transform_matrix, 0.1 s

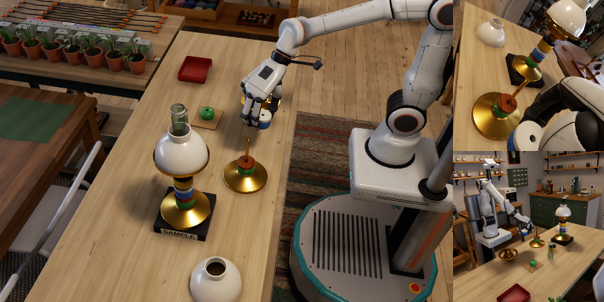R 511 73 161, 0 1 -100, 62 79 1, 47, tips 21 31 177, 33 100 178, 9 100 178, -15 61 79, -31 59 72. Base. Camera 459 1119 1052, 11 -70 -71, -98 -18 2
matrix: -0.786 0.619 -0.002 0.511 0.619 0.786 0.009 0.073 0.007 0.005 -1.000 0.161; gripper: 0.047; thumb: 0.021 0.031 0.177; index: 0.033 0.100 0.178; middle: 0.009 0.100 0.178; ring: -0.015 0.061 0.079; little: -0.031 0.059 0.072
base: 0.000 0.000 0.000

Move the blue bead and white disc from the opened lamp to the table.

matrix: -0.801 0.598 -0.011 0.504 0.598 0.801 -0.001 0.047 0.008 -0.008 -1.000 0.113; gripper: 0.033; thumb: 0.022 0.046 0.174; index: 0.033 0.093 0.177; middle: 0.008 0.093 0.176; ring: -0.015 0.062 0.079
